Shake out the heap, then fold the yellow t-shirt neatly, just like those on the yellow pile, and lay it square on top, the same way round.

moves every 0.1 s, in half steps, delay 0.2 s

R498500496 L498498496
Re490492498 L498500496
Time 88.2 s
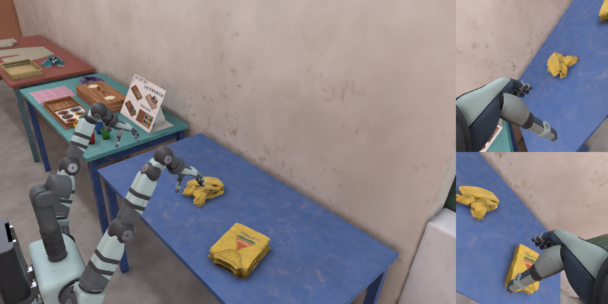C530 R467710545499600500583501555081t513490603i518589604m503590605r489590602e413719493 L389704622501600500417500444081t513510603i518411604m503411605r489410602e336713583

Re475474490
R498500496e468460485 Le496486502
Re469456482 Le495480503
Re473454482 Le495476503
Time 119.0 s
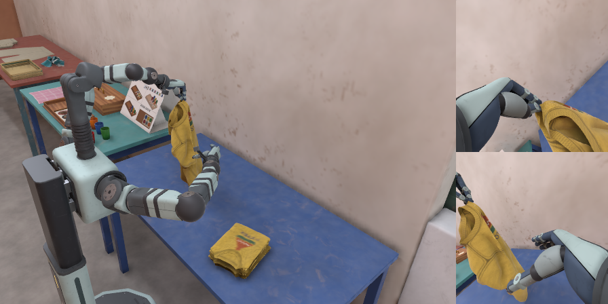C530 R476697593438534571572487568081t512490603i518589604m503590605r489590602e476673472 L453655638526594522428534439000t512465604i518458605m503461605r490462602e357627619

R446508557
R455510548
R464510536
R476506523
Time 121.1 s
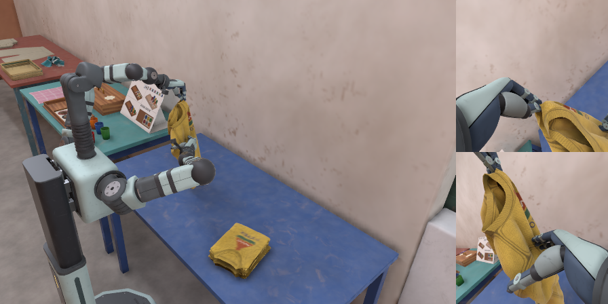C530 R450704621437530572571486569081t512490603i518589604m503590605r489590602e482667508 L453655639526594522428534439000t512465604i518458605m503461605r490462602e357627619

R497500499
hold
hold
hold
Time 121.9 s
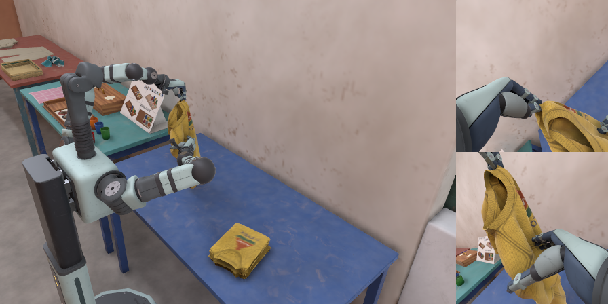C530 R449705622437530572571486569081t512490603i518589604m503590605r489590602e482667510 L453655638526594522428534439000t512465604i518458605m503461605r490462602e357627619

hold
hold
hold
hold
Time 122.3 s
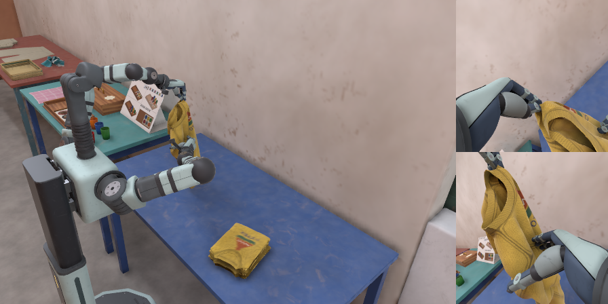C530 R449705622437530572571486569081t512490603i518589604m503590605r489590602e482667510 L453655638526594522428534439000t512465604i518458605m503461605r490462602e357627619

hold
hold
Rt500501501i500498501m500498500r500499500
Rt500504501i500495501m500495500r500495500
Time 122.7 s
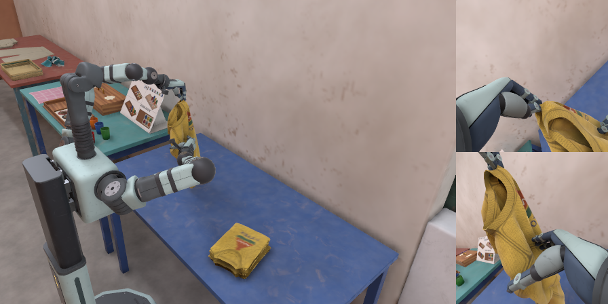C530 R449705622437530572571486569081t512490603i518589604m503590605r489590602e482667510 L453655638526594522428534439000t512465604i518458605m503461605r490462602e357627619

Rt500505501
Rt500505501i500495500m500496500r500496500
Ri500495500m500495500r500496500
Ri500495500r500496500
Ri500495500m500495500r500496500
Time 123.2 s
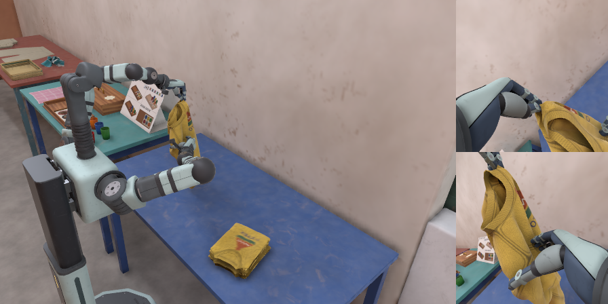C530 R449705622437530572571486569077t512494604i518583605m503585605r490585602e482667510 L453655638526594522428534439000t512465604i518458605m503461605r490462602e357627619

Rt500501500i500495500m500495500r500496500
Rt500502500i500495500m500495500r500496500
Rt500502499i500495500m500495500r500496500
Rt500503500i500495500m500495500r500496500
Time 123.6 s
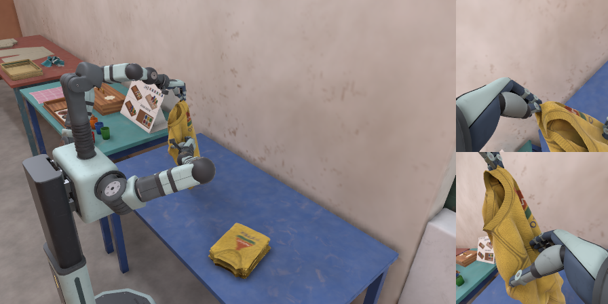C530 R449705622437530572571486569068t513497605i518576605m503578605r490580602e482667510 L453655638526594522428534439000t512465604i518458605m503461605r490462602e357627619

Rt500503500i500495500m500495500r500495500
Rt500504500i500495500m500495500r500496500
Ri500495500m500495500r500495500
Rt500503500i500495500m500495500r500495500
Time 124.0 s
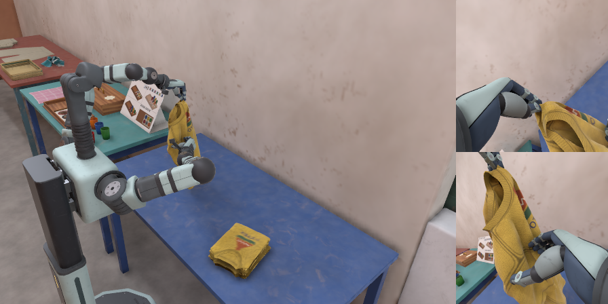C530 R449705622437530572571486569059t513500605i518570605m504572605r490574602e482667510 L453655638526594522428534439000t512465604i518458605m503461605r490462602e357627619

Rt500503500i500495500m500495500r500495500
Rt500504500i500495500m500495500r500495500
Ri500495500m500495500r500495500
Rt500504500i500495500m500495500r500495500
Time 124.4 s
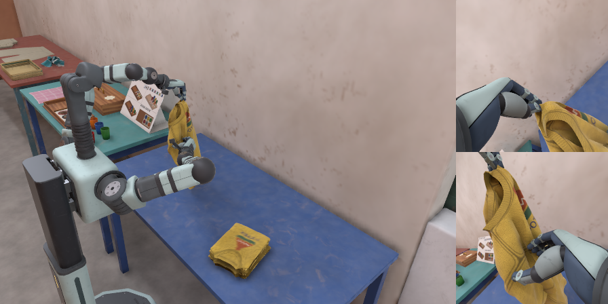C530 R449705622437530572571486569048t513504605i518564605m504566605r490568602e482667510 L453655638526594522428534439000t512465604i518458605m503461605r490462602e357627619

Rt500504500i500495500m500495500r500495500
Rt500504500i500495500m500495500r500495500
Rt500505500i500495500m500495500r500495500
Rt500506500i500495500m500495500r500495500
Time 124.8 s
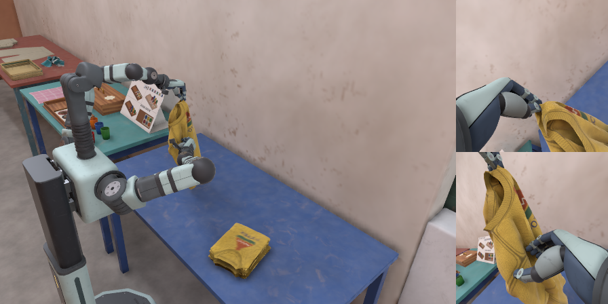C530 R449705622437530572571486569038t513508605i517557605m504560605r490562602e482667510 L453655638526594522428534439000t512465604i518458605m503461605r490462602e357627619

Rt500506500i500494500m500495500r500495500
Rt500506500i500494500m500494500r500494500
Rt500506500i500494500m500494500r500494500
Rt500507500i500494500m500494500r500494500
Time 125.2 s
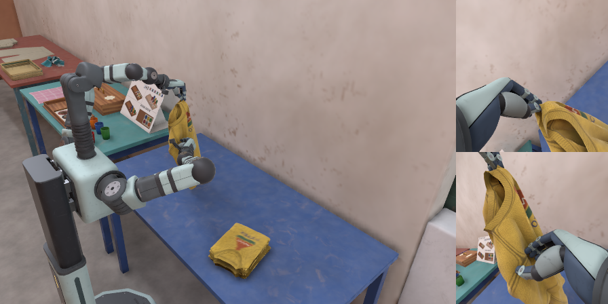C530 R449705622437530572571486569025t513515605i517551606m504553606r490556602e482667510 L453655638526594522428534439000t512465604i518458605m503461605r490462602e357627619

Rt500507500i500494500m500494500r500494500
Rt500507500i500493499m500494500r500494500
Rt500507499i500494498m500494499r500494500
Rt500507500m500494500r500494500
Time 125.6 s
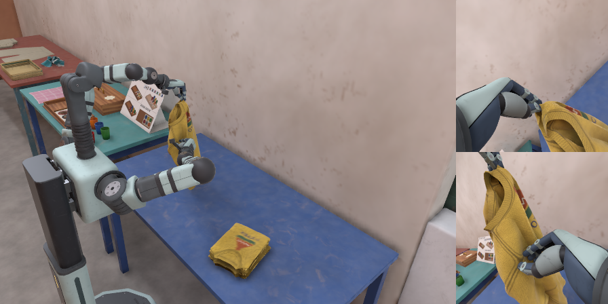C530 R449705622437530572571486569010t513522605i518544606m504546606r490548603e482667510 L453655638526594522428534439000t512465604i518458605m503461605r490462602e357627619

Rt500506500r500494499
Rt500505500m500497500
Rt500507500
Rt500507499r500499500
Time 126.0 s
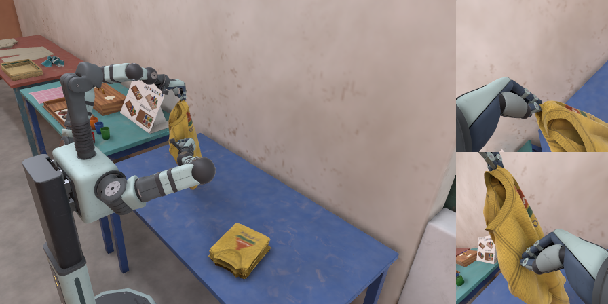C530 R449705622437530572571486569000t513530605i518539604m504539606r490541602e482667510 L453655638526594522428534439000t512465604i518458605m503461605r490462602e357627619

Rt500508499
Rt500508499i500501500m500499499
Rt502520492i499492497m501495497
Rt505534481i497482491m501490494
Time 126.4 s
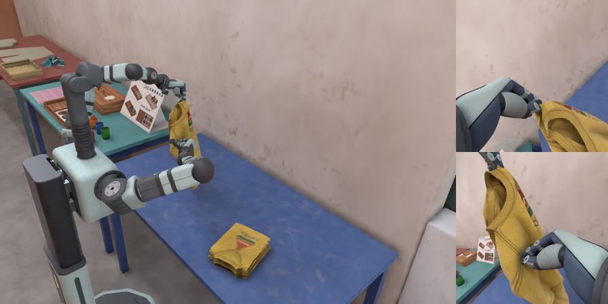C530 R449705622437530572571486569000t513533606i518541605m503538606r490538602e482667510 L453655638526594522428534439000t512465604i518458605m503461605r490462602e357627619

Rt507543471i496474485m501486491
Rt506539473
hold
Rt507534475m502488492
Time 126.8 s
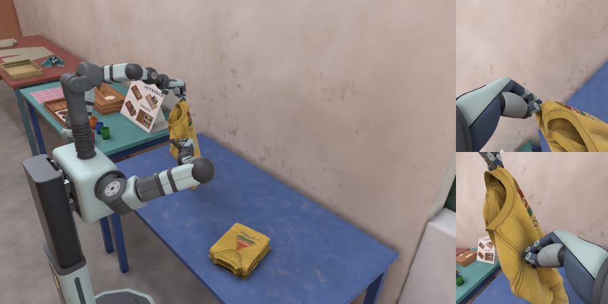C530 R449705622437530572571486569000t512541603i519541605m504538606r490538602e482667510 L453655638526594522428534439000t512465604i518458605m503461605r490462602e357627619

hold
Rm502488492
hold
hold
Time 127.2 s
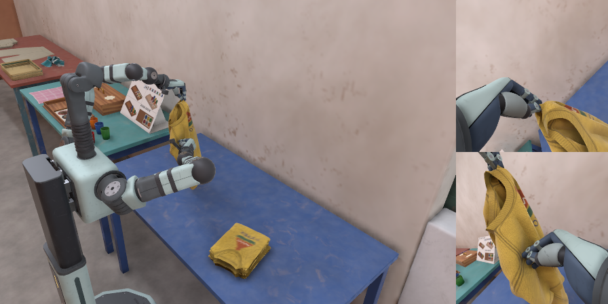C530 R449705622437530572571486569000t511545602i518540605m503537605r490538602e482667510 L453655638526594522428534439000t512465604i518458605m503461605r490462602e357627619

Rt507532476
hold
hold
hold
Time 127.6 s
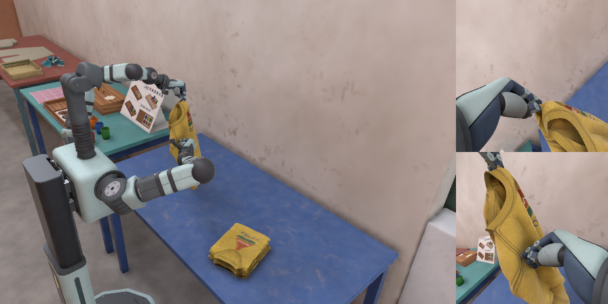C530 R449705622437530572571486569000t511545602i518540605m503537605r490538602e482667510 L453655638526594522428534439000t512465604i518458605m503461605r490462602e357627619

hold
Rt507531477
hold
hold
Rt506526482i497481489m501493495r499503501
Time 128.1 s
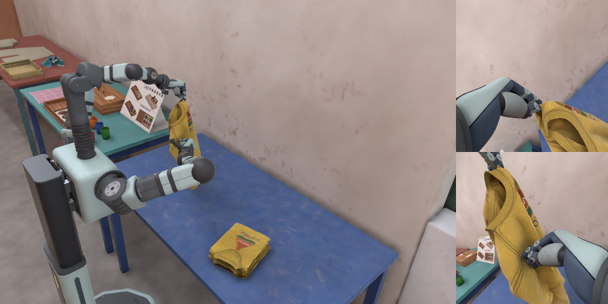C530 R449705622437530572571486569000t511546602i518540605m503537605r490538602e482667510 L453655638526594522428534439000t512465604i518458605m503461605r490462602e357627619

Rt502499500i499503501m499513503r497521505
Rt501460506i502532504m497540504r498540503
Rt500446503i500546499m499548501r501543499
Rt501447500m501537499r502526497
Ri498522495m502518496r502513497
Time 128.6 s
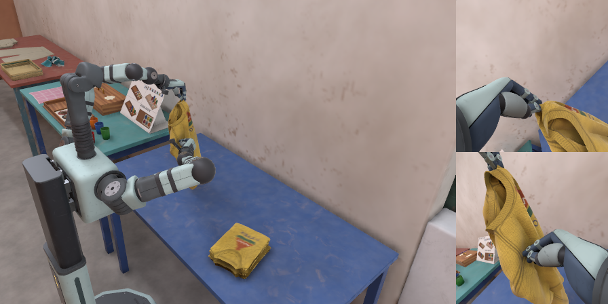C530 R449705622437530572571486569000t511542603i519548607m502549607r487559607e482667510 L453655638526594522428534439000t512465604i518458605m503461605r490462602e357627619

Ri499510497m501508498r501507498
Rt500496499
hold
hold
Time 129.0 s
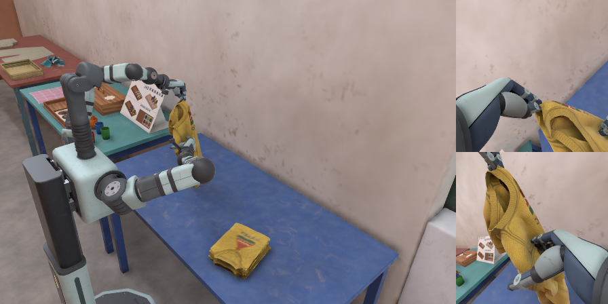C530 R449705622437530572571486569081t512491603i518585605m503588606r489588603e482667510 L453655638526594522428534439000t512465604i518458605m503461605r490462602e357627619

hold
hold
hold
hold
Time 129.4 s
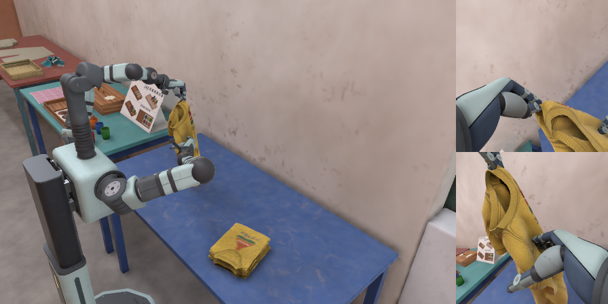C530 R449705622437530572571486569081t512489603i518588605m503590606r489590603e482667510 L453655638526594522428534439000t512465604i518458605m503461605r490462602e357627619

hold
hold
hold
hold
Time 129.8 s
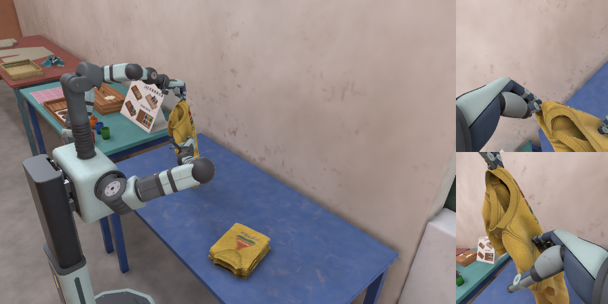C530 R449705622437530572571486569081t512489603i518588605m503590606r489590603e482667510 L453655638526594522428534439000t512465604i518458605m503461605r490462602e357627619

hold
hold
hold
hold
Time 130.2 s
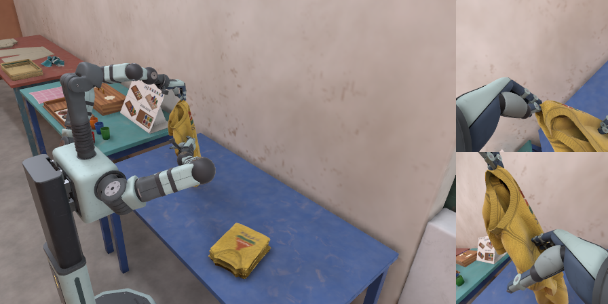C530 R449705622437530572571486569081t512489603i518588605m503590606r489590603e482667510 L453655638526594522428534439000t512465604i518458605m503461605r490462602e357627619

hold
hold
hold
hold
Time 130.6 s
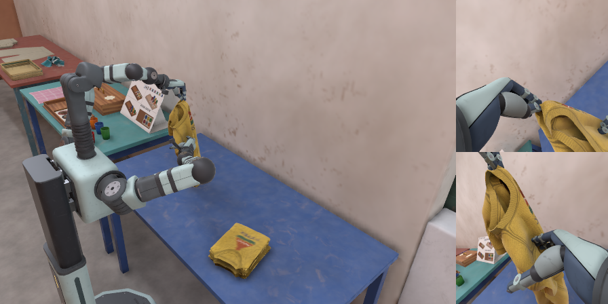C530 R449705622437530572571486569081t512489603i518588605m503590606r489590603e482667510 L453655638526594522428534439000t512465604i518458605m503461605r490462602e357627619

hold
hold
hold
hold
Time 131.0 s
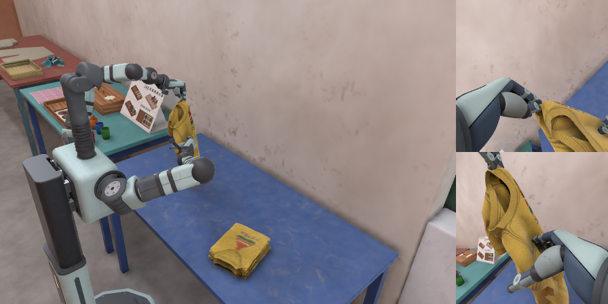C530 R449705622437530572571486569081t512489603i518588605m503590606r489590603e482667510 L453655638526594522428534439000t512465604i518458605m503461605r490462602e357627619

hold
hold
hold
hold
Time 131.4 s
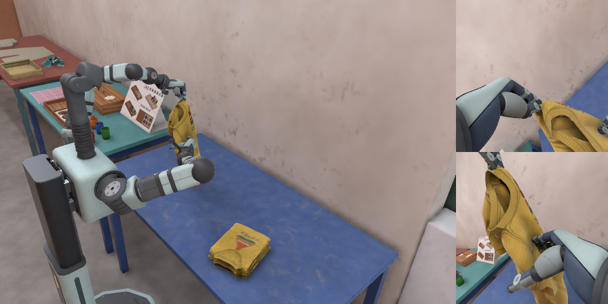C530 R449705622437530572571486569081t512489603i518588605m503590606r489590603e482667510 L453655638526594522428534439000t512465604i518458605m503461605r490462602e357627619

hold
hold
hold
hold
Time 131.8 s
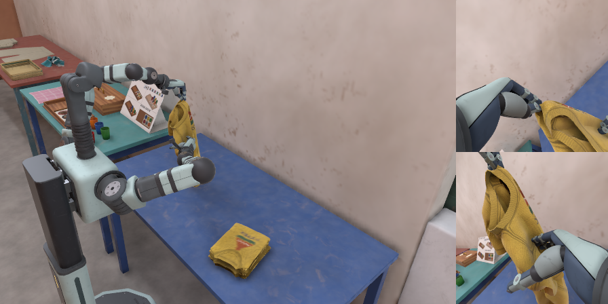C530 R449705622437530572571486569081t512489603i518588605m503590606r489590603e482667510 L453655638526594522428534439000t512465604i518458605m503461605r490462602e357627619

hold
hold
hold
hold
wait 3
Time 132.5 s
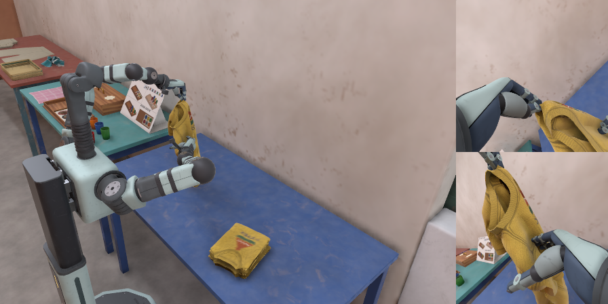C530 R449705622437530572571486569081t512489603i518588605m503590606r489590603e482667510 L453655638526594522428534439000t512465604i518458605m503461605r490462602e357627619

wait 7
R497500499500502500500
R495500503500506500500
R493500508500512500500
R488498513500516500500
R487498513499520498500
R486498516499524498500
